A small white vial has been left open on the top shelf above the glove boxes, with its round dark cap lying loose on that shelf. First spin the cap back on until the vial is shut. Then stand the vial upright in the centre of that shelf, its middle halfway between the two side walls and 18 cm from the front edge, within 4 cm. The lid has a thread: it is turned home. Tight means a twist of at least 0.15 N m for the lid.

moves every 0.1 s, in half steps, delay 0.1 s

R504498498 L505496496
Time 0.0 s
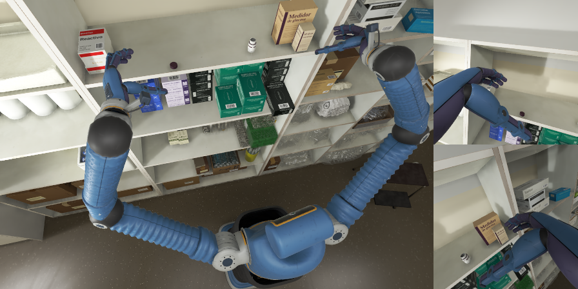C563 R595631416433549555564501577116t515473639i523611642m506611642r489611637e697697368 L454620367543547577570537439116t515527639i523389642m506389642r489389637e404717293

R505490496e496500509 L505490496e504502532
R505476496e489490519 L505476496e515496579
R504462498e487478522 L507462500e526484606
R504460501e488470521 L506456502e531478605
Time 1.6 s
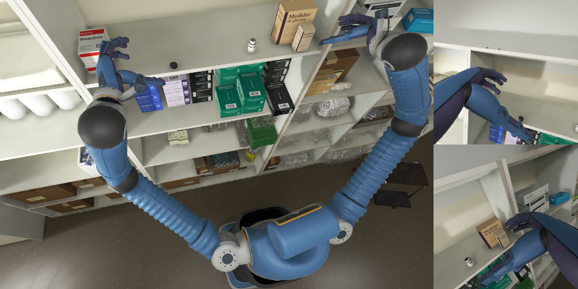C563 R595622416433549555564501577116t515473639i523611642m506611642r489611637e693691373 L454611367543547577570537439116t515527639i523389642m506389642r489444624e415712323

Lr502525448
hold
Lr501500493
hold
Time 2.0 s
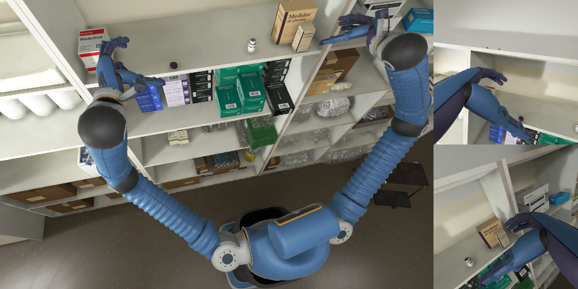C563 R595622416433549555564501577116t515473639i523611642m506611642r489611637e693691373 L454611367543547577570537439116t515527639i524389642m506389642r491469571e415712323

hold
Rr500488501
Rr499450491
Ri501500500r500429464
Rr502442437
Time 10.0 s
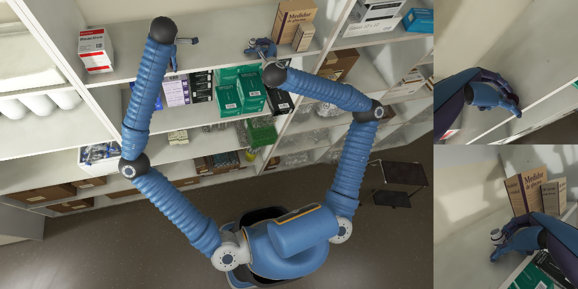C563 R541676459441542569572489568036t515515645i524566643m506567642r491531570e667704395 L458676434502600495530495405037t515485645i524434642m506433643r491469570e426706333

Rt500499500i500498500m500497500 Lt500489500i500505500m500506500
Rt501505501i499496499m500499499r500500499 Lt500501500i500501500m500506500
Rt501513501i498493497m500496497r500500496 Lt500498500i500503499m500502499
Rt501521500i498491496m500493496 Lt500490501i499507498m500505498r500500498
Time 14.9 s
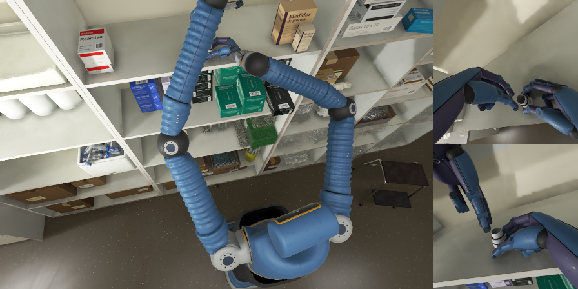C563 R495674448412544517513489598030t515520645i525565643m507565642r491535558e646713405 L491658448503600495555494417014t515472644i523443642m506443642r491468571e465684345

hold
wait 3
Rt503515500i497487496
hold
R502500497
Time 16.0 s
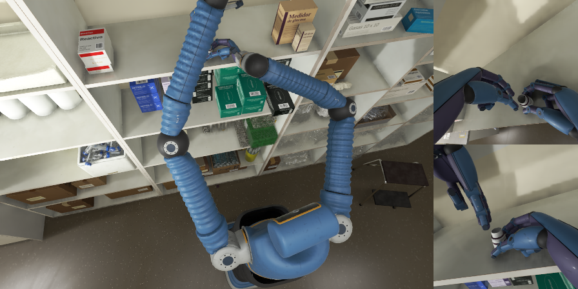C563 R495676448412544517513489598030t516520645i524565643m507564642r491535558e646714405 L491658448503600495555494417014t515472644i523443642m506443642r491468571e465684345

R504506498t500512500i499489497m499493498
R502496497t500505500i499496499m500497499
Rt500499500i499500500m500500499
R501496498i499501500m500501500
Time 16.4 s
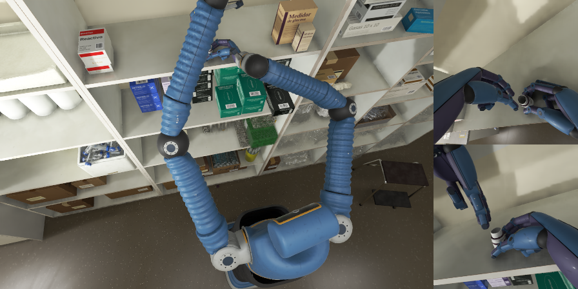C563 R495676448412544517513489598032t516519645i524566643m507565643r491535558e647714405 L491658448503600495555494417014t515472644i523443642m506443642r491468571e465684345

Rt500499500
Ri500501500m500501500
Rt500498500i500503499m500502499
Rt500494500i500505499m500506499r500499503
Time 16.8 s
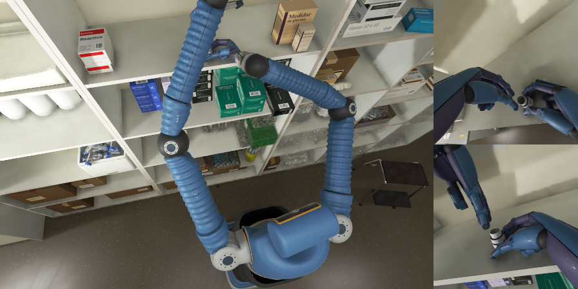C563 R495676448412544517513489598036t516517645i523568643m507567642r491535558e647714405 L491658448503600495555494417014t515472644i523443642m506443642r491468571e465684345

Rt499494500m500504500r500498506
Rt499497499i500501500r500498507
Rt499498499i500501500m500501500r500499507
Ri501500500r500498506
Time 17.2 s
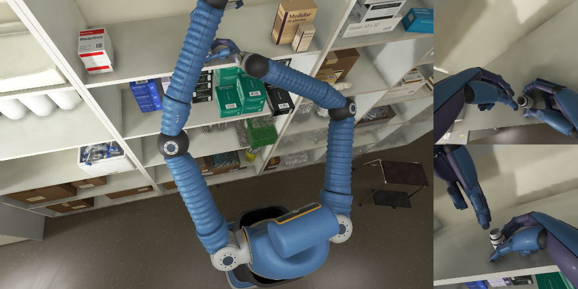C563 R495676448412544517513489598045t515511644i523572642m507571642r491533566e647714405 L491658448503600495555494417014t515472644i523443642m506443642r491468571e465684345

R505496496t500498500i500502500m500502500 L500494493502500501500
R516492494t500497500i500503500m500503500r500499502 L493486483507504505500
R531488490r500500501 L481476467514508508500t500503500i500498500m500498500
R549482483 L469468444521510512500t500506500i500495500m500495500
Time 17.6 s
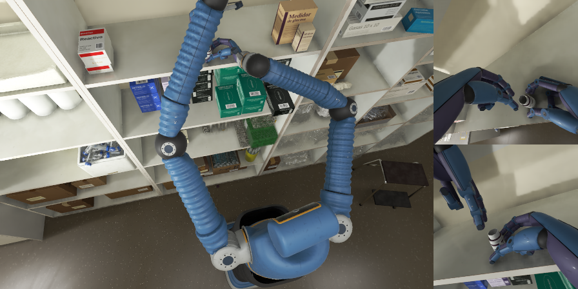C563 R498675448412544517513489598051t515509644i524575642m507574642r491531570e649714405 L489656446500600499553500415015t515473644i523443642m506443642r491468571e460684342

R563474476500504500500 L457464421525512513500t499510500i500492500m500492500
R572462460498508499500 L456470403522512510500t499511500i500490500m500490500e403516430
R574452447496514499500 L459480395519510508500t500512500i500490501m500490500e407520430
R571446440494518498500 L463488393514508508500t500509499i500491500m500491500e415524433
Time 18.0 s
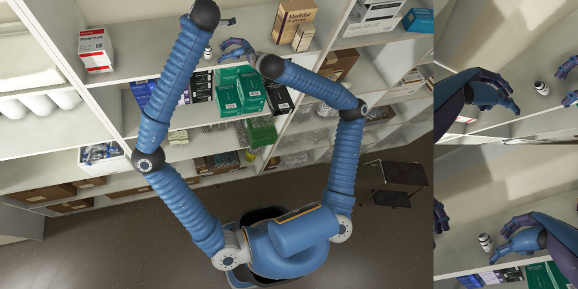C563 R512668441413544522519490598052t515508644i524575643m507575642r491532570e660710401 L479651428492598517545518413040t515486644i523431642m506431642r491468571e439687327

R568446435494520498500 L464494394511508505500i500495500m500495500e423528436
R567450432494522498500 L466506398509506504500e425534436
R567454429492524497500 L466520403509506504500t500502500e425542436
R564460423492524497500 L467540411507506505500e425552440
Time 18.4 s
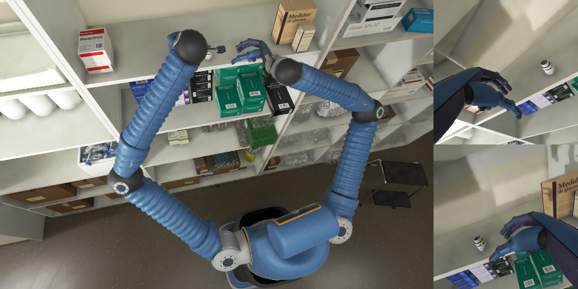C563 R526659427418546533535495594052t515508644i524575643m507575642r491532570e666700392 L471652407489596526540528413049t515490644i523426642m506426642r491468571e422694312

R563464420492526497500 L468562424503506502500e426562446
R558470428494524498500 L472580442502504501500e431568452
R549476441494520498500 L475590456e438570456
R537484458494514498500 L479598468498502499500e443572460
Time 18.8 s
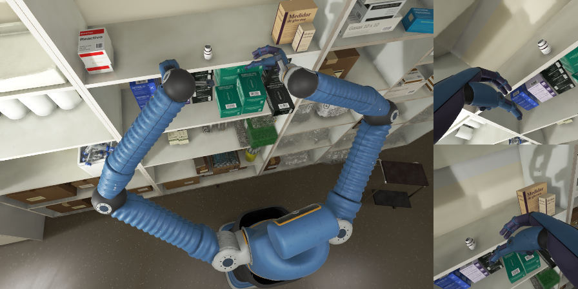C563 R537653412425549545550498586052t515508644i524575642m507575642r491532570e670690384 L463669394488595529537532412050t515491644i523426642m506426642r491468571e407707300

R528488471496510499500 L480600476498504499500e449572462
R516492484 L481600482e455570463
L484602484496502499500e459568464
L486602488e463564462
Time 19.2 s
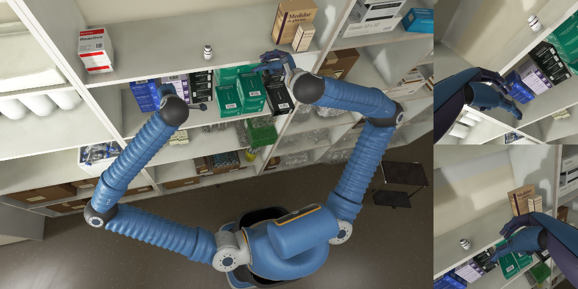C563 R541652409427550547554500584052t515508644i524575642m507575642r491532570e671688382 L459691390489595528535530411050t515491644i523426642m506426642r491468571e397722292

L486602492497502498500e468564463
L486602492497502498500e471564465
L487604494e474562464
L491602496497500498500e476556464
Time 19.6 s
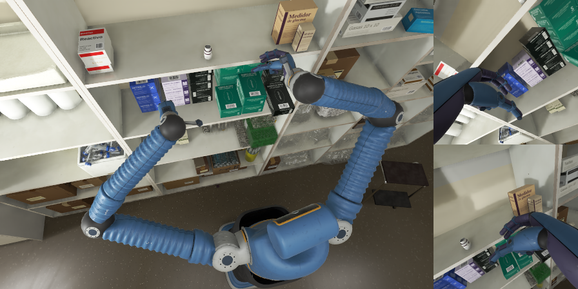C563 R541651409427550547554500584052t515508644i524575643m507575642r491532570e671688382 L455714389490596526534528410050t515491644i523426642m506426642r491468571e391735284

L490604498496502499500e479556463
L492604497e482556466
L494604498498502499500e485554462
L495602497497502498500e486550464
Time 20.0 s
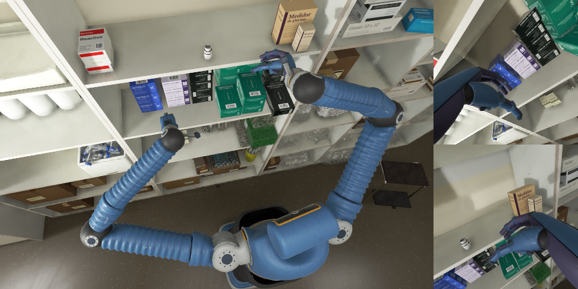C563 R541652409427550547554500584052t515508644i524575642m507575642r491532570e671688382 L453737389491596525533526409050t515491644i523426642m506426642r491468571e387746276

L495604497e488548462
L497604498498502499500e492542465
R505498496 L500606497
L501604498498502499500
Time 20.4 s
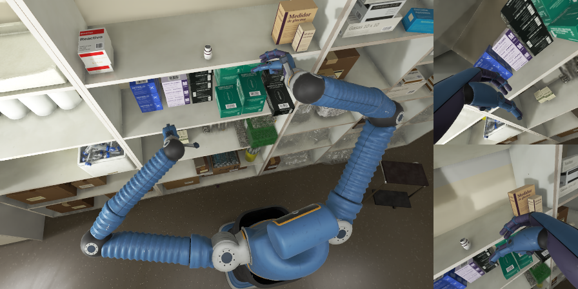C563 R541652409427550547554500584052t515508644i524575642m507575642r491532570e671688382 L451761388492597523533524409050t515491644i523426642m506426642r491468571e385755268

L503604500498504499500
L504604498
L506604499500502500500
L507604500498504499500
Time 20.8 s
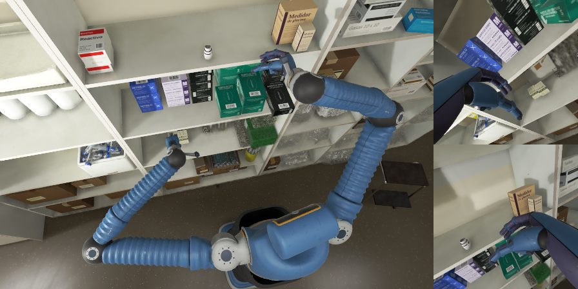C563 R541652409427550547554500584052t515508644i524575643m507575642r491532570e671688382 L452784389493597522531524408050t515491644i523426642m506426642r491468571e384763263

L508604499
L510606500500504500500e500518486
L510604500
L513602499500504500500
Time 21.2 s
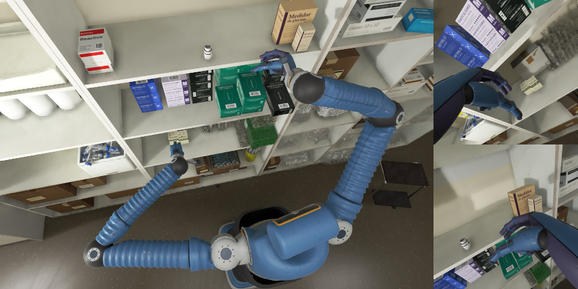C563 R541652409427550547554500584052t515508644i524575642m507575642r491532570e671688382 L453807389493597522528523407050t515491644i523426642m506426642r491468571e383767261

L517604500500504500500
L516604501500504500500
L518604503500504500500
L520604502502504501500
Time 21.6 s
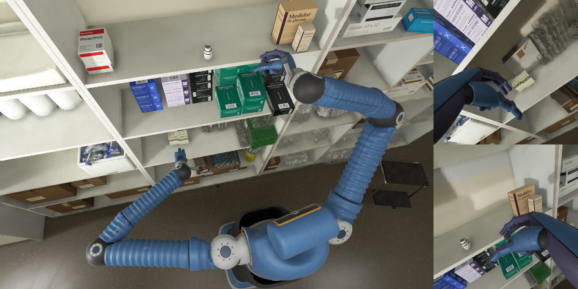C563 R541652409427550547554500584052t515508644i524575642m507575642r491532570e671688382 L456830390494597522526522406050t515491644i523426642m506426642r491468571e383772263

L524602500502506501500e499518529
L526602501503506500500
L528600502503504500500
L532602503502504501500
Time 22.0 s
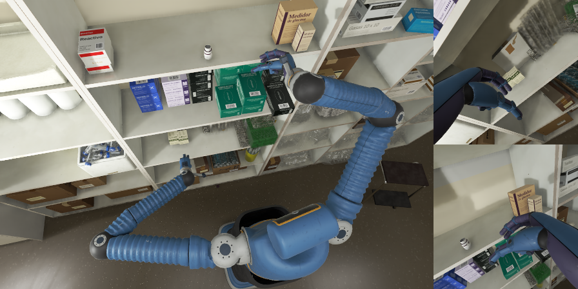C563 R541652409427550547554500584052t515508644i524575643m507575642r491532570e671688382 L461853390495597523522524405050t515491644i523426642m506426642r491468571e384777271

L535600502502506501500
L539598503504506501500e507538553
L542596503504506501500e510540558
L547594503504508501500e515546562
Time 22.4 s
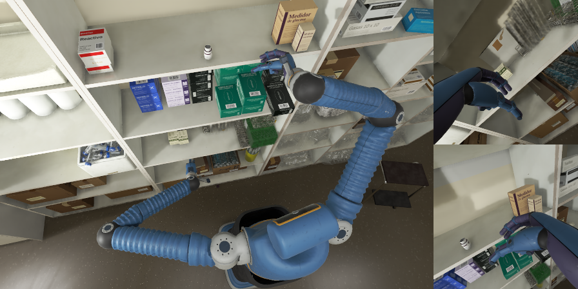C563 R541652409427550547554500584052t515508644i524575643m507575642r491532570e671688382 L469875391495597526518526405050t515491644i523426642m506426642r491468571e386786282

L551592504504508501500e520552565
L558590504507506500500e522558567
L561588504507506500500e527564566
L564586506507508500500e531568563
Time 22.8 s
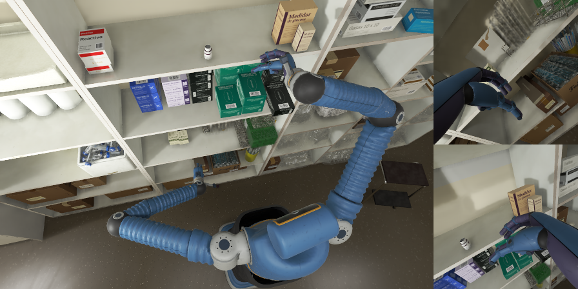C563 R541652409427550547554500584052t515508644i524575642m507575642r491532570e671688382 L480895393496595530513530405050t515491644i523426642m506426642r491468571e390798296

L567582505507508500500e536572560
L567582505506508502500e541572560
L565580504506508502500e543570554
L558572504507506500500e541564546
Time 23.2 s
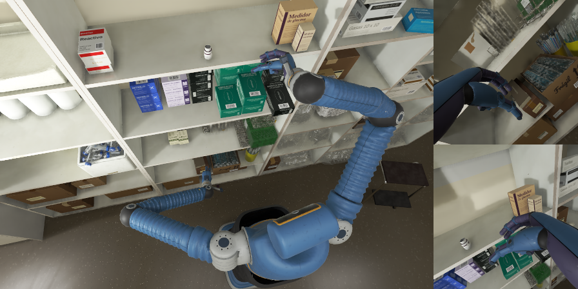C563 R541652409427550547554500584052t515508644i524575643m507575642r491532570e671688382 L494913395498594534507534406050t515491644i523426642m506426642r491468571e398812309

L549558503507506500500e536554535
L535540502
L523526502502502501500
L512510501502502501500
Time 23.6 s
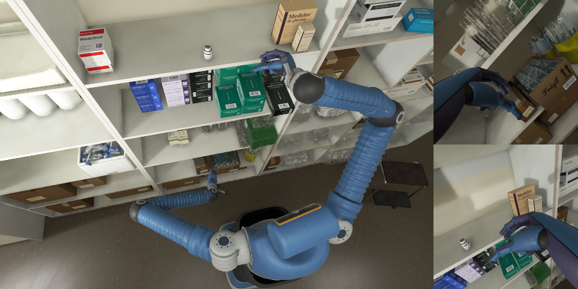C563 R541652409427550547554500584052t515508644i524575642m507575642r491532570e671688382 L502924396498593537504537407050t515491644i523426642m506426642r491468571e404821314

L504500498
hold
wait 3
L502498501
L502498504
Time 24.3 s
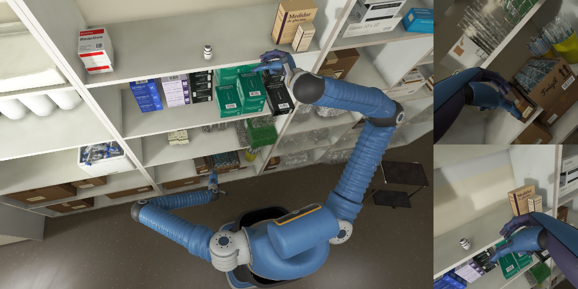C563 R541652409427550547554500584052t515508644i524575642m507575642r491532570e671688382 L502924396498593538503538407050t515491644i523426642m506426642r491468571e405822314

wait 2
L501496498
hold
L501498498
R504502498e496508502 L503502500e499518487
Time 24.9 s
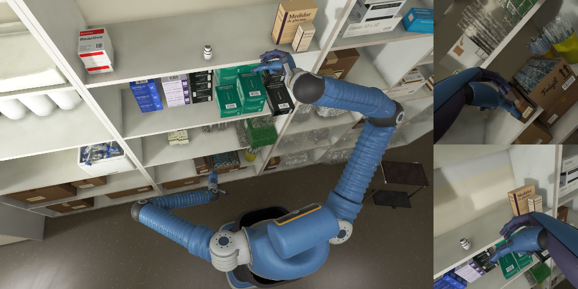C563 R541652409427550547554500584052t515508644i524575643m507575642r491532570e671688382 L502924396498593538503538407050t515491644i523426642m506426642r491468571e405822314

R504510498e497516505 L503508500e499538470
R504518498e495526507 L501516498e498552462
R504520498e494532505 L498520499e499556463
R504528498e493538507 L501528498e501562467
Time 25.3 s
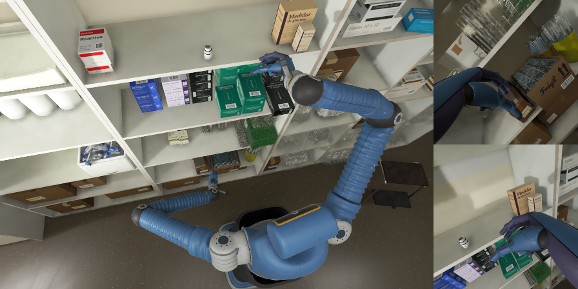C563 R541656409427550547554500584052t515508644i524575642m507575642r491532570e670692382 L502928396498593537503537407050t515491644i523426642m506426642r491468571e404831307

R504534498e494544508 L504534498e503568468
R504540498e496546509 L503540500e503572468
R506546499e496550509 L501546498e505574469
R506548499e498552510 L501548498e505572472
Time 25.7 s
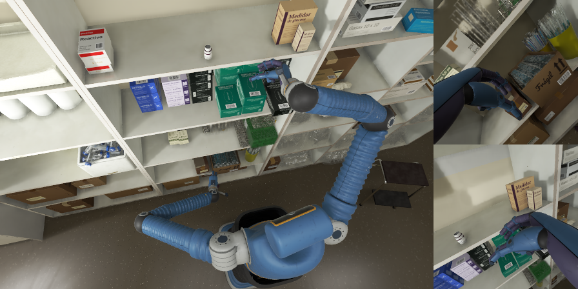C563 R541665409427550547554500584052t515508644i524575642m507575642r491532570e670701384 L502938396498593537503537407050t515491644i523426642m506426642r491468571e405846300

R504542498500500500500e494548508 L501542498e503564478
R502540497e494546508 L501538498e504560481
R502538497e494544508 L501536498e503558482
R504534498e495544507 L501534498e503556485
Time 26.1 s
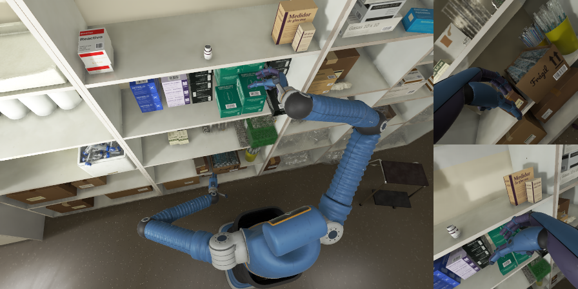C563 R540675409427550547554500584052t515508644i524575643m507575642r491532570e670711385 L502948396499593537503537407050t515491644i523426642m506426642r491468571e406859296

R506534499e495544507 L501534498e502556487
R506540499e494546508 L501538498e503558485
R503542500e495548511 L501542498500500500500e505560486
R503538500e493546510 L503540500e504558488
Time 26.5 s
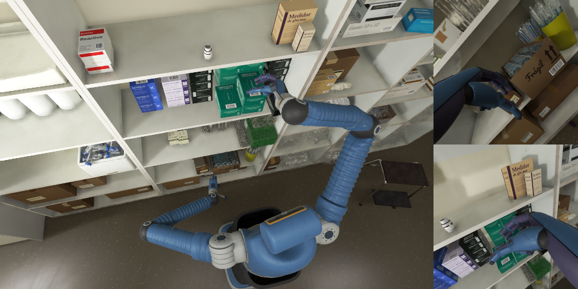C563 R540684410427550547554500584052t515508644i524575642m507575642r491532570e669721386 L502957396498593537503537407050t515491644i523426642m506426642r491468571e406871292

R503540500e495546511 L504540498e504558488
R504540498e496546509 L502538497e504556488
R504538498e495546511 L501536498e504556488
R504536498e493546510 L501536498e504556488
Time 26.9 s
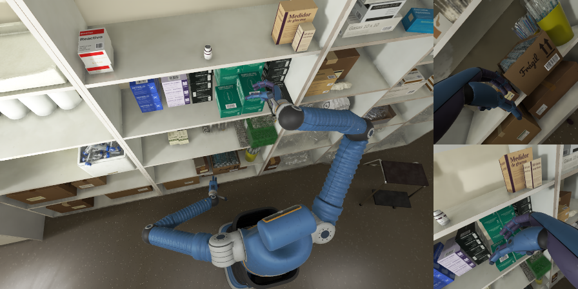C563 R540693410427550547554500584052t515508644i524575642m507575642r491532570e668730388 L502966395499593537504537407050t515491644i523426642m506426642r491468571e407883290

R504536498498500499500e493546510 L503536500500500500500e502556490
R504542498e495548511 L501542498e505560489
R503542500e495550514 L501542498e504560488
R504544501e495552514 L501544498e506560487
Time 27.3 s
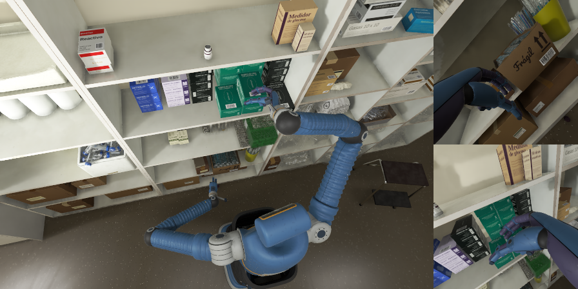C563 R540702410427551547554500584052t515508644i524575642m507575642r491532570e667740390 L503975395499593537504537407050t515491644i523426642m506426642r491468571e407895287

R504542501e495550514 L501542498e505558489
R504540498e495548514 L501540498e504556491
R502536497e494546513 L501536498e504556491
R502540497e495548514 L501540498e505558489
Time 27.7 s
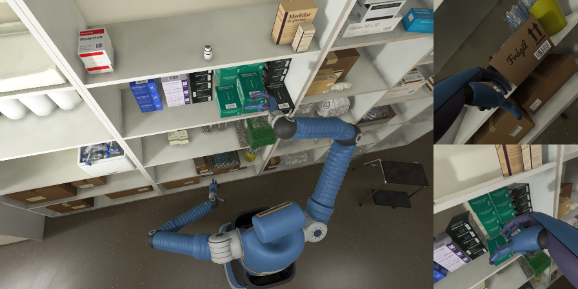C563 R540711411428551547554500584052t515508644i524575642m507575642r491532570e667749392 L503984395499593537504537407050t515491644i523426642m506426642r491468571e408907285

R503540500e495550514 L501540498e505560489
R504542501e494552515 L501542498e506562487
R504540498e492550514 L501540498500500500500e505560489
R504540498e492550514 L501540498e505560489
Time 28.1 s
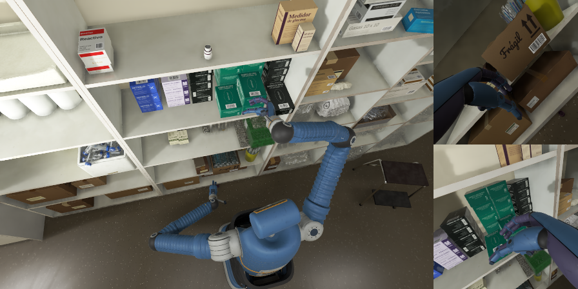C563 R540721411428551547554500584052t515508644i524575643m507575642r491532570e666759394 L503994395499593537504537407050t515491644i523426642m506426642r491468571e408920282

R502540497e492550514 L502538501e505560489
R502540497e492550514 L501540498e508562489
R503542500499500502500e493552517 L501542498e508562486
R504540498e493552517 L501542498e509562487
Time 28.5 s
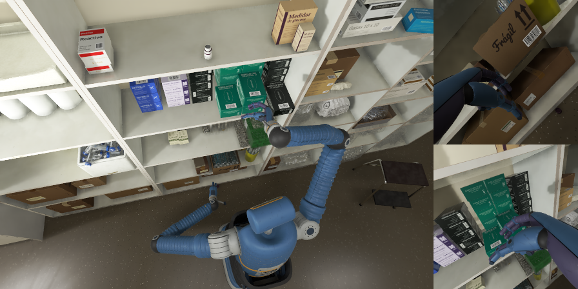C563 R540730411427551546554501584052t515508644i524575642m507575642r491532570e664769397 L502999395499593537504537407050t515491644i523426642m506426642r491468571e409932279

R504538498e492548514 L503538500e508560489
R502538497e492546514 L502536501e508560489
R502538497e492548514 L501536498e509560487
R504536498e492548514 L501536498e508562486
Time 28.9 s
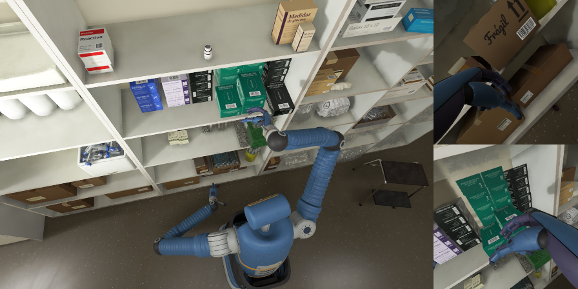C563 R540739411427551546554501584052t515508644i524575642m507575642r491532570e663779399 L503999395499593537504537407050t515491644i523426642m506426642r491468571e411945276

R505536496e492550514 L500536500e510564485
R505538496e491550516 L502538501e513568482
R503536495e491548513 L502536501e515568481
R503530495e489546512 L500530500e513566482
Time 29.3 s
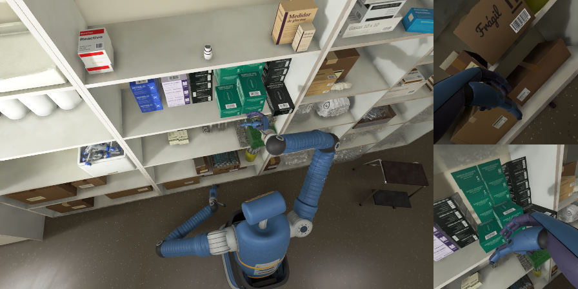C563 R540748410427551546554501584052t515508644i524575642m507575642r491532570e661788401 L503999395499593536504536407050t515491644i523426642m506426642r491468571e413958272

R505522493503500500500e489544509 L499522502502500501500e511562484
R505516493e490534508 L500516503e514552483
R503508492e495520507 L500508503e519540479
R504500491e499510504 Le521528481
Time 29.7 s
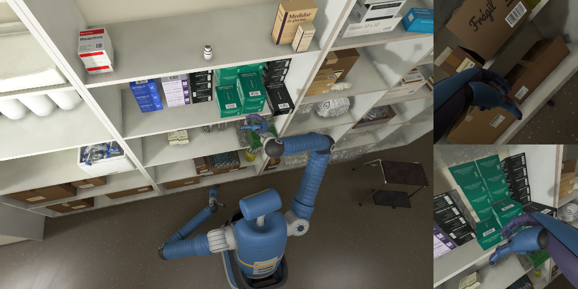C563 R540751409427550547554500584052t515508644i524575643m507575642r491532570e659794402 L502999396499593537504537407050t515491644i523426642m506426642r491468571e416969269

R505500493e501508506 L501502498502500501500
Re501508506 L500502500
hold
hold
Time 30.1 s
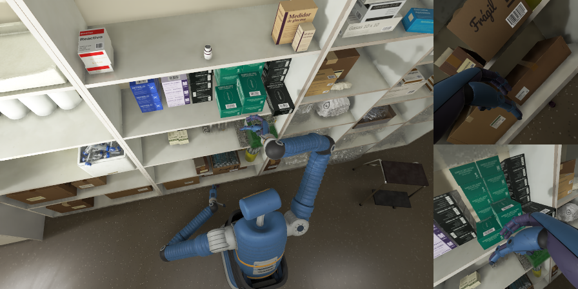C563 R541751409427550547554500584052t515508644i524575642m507575642r491532570e659794401 L502999396498593538503538407050t515491644i523426642m506426642r491468571e417971267

hold
L503512502493504500500
L506528509484508501500
L510544517476512503500
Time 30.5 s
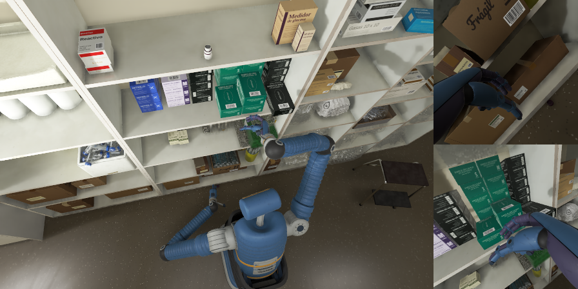C563 R541751409427550547554500584052t515508644i524575642m507575642r491532570e659794401 L503999397499594533501533406050t515491644i523426642m506426642r491468571e416971270

L514558522471514504500
L514562525467516501500
L514562525466518503500
R504498498 L513562526468520504500e502496587
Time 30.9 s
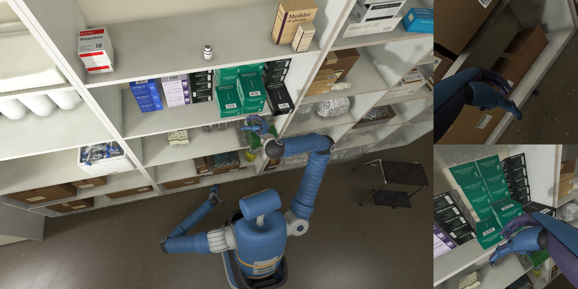C563 R541751409427550547554500584052t515508644i524575642m507575642r491532570e659794401 L506999401499599511489511401050t515491644i523426642m506426642r491468571e417972285

L515564528472524505500
L514560529477528506500
L515558528479530505500
L514550529484534506500
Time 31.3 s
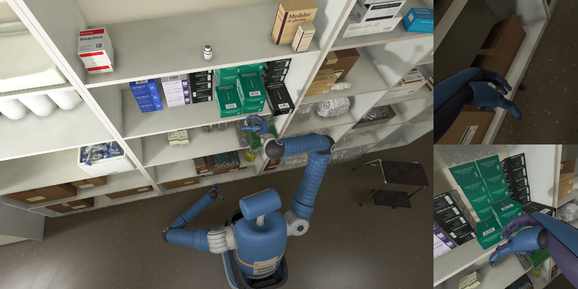C563 R541751409427550547554500584052t515508644i524575642m507575642r491532570e659794401 L509999406495600493470492405050t515491644i523426642m506426642r491468571e419972302

L509546529491536506500
L510540527495536504500
L510538524497536505500
L509532526499536504500
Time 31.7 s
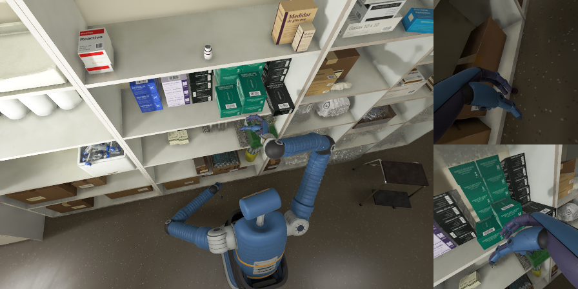C563 R541751409427550547554500584052t515508644i524575642m507575642r491532570e659794401 L510999412488599490446485417050t515491644i523426642m506426642r491468571e421970315

L510532524502536504500e509486557
L507532525502538504500e509484557
L506532523502538501500e513486555
L507530525502536501500e514486554
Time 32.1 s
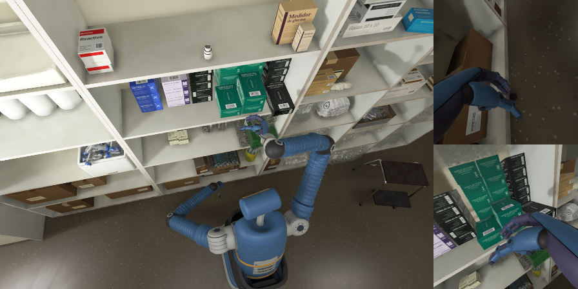C563 R541751409427550547554500584052t515508644i524575642m507575642r491532570e659794401 L512999417484599495425484435050t515491644i523426642m506426642r491468571e423967327

L506530523502536501500
L504530522501538498500
L504528522502536497500
L502526521503532495500
